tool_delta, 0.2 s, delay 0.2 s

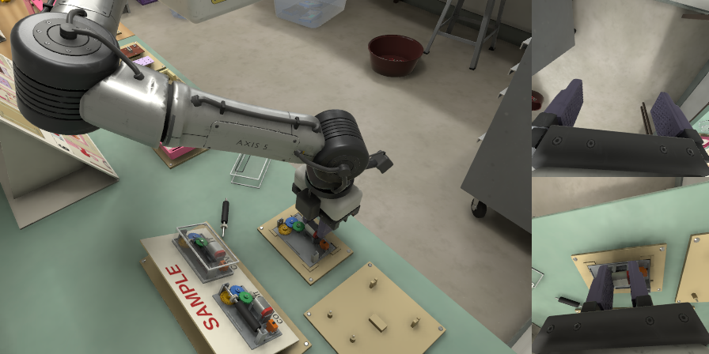R 72 525 401, -4 100 6, 61 8 -78, 24. L 597 318 671, 0 100 0, -79 0 -62, 94. Camera 571, -2 72 69, 100 3 0

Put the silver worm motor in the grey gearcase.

R500501505494499500476 L500500500
